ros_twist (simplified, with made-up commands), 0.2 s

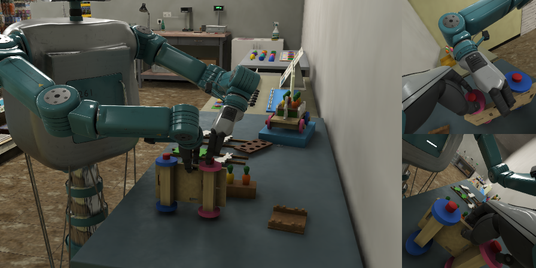R 477 39 975, -13 16 -98, -48 85 21, 5, tips 18 40 122, 24 61 125, 6 59 124. L 535 50 1020, -25 -18 -95, -53 85 -2, 17, tips 15 -24 125, 16 -69 126, 6 -43 74. Base. Camera 1151 -682 1403, -63 71 -32, 75 66 0

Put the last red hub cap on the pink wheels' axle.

right_twist: {linear: {x: 0.000, y: 0.000, z: 0.000}, angular: {x: 0.00, y: 0.00, z: 0.00}}
right_gripper: {position: 0.000}
right_thumb: {thumb_x: 0.000, thumb_y: 0.000, thumb_z: 0.000}
right_index: {index_x: 0.000, index_y: 0.000, index_z: 0.000}
right_middle: {middle_x: 0.000, middle_y: 0.000, middle_z: 0.000}
left_twist: {linear: {x: 0.005, y: -0.005, z: 0.039}, angular: {x: -0.12, y: -0.02, z: 0.26}}
left_gripper: {position: 0.018}
left_thumb: {thumb_x: 0.000, thumb_y: 0.000, thumb_z: 0.000}
left_index: {index_x: 0.000, index_y: 0.000, index_z: 0.000}
left_middle: {middle_x: 0.000, middle_y: 0.000, middle_z: 0.000}
cmd_vel: {linear: {x: 0.000, y: 0.000}, angular: {z: 0.00}}
